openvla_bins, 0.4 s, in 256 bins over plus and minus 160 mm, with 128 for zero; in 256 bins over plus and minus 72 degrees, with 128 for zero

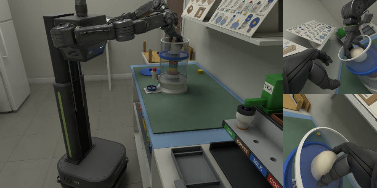R 202 -282 1320, 0 90 43, 85 -22 47, 76, tips 12 -3 105, 20 86 105, 5 84 105, -8 34 53, -18 33 48. L 203 -454 1424, 23 97 13, -55 2 83, 48, tips 13 -9 104, 20 -69 105, 5 -70 105, -9 -34 56, -18 -33 50. Base. Camera 603, -1 -90 -43

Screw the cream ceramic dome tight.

129 127 127 128 88 108 247 129 124 127 128 128 128 128 123 128 128 128 130 128 128 129 128 128 128 128 128 128 152 128 128 128 128 128 128 128 128 128 128 128 128 128 128 128 128 128 128
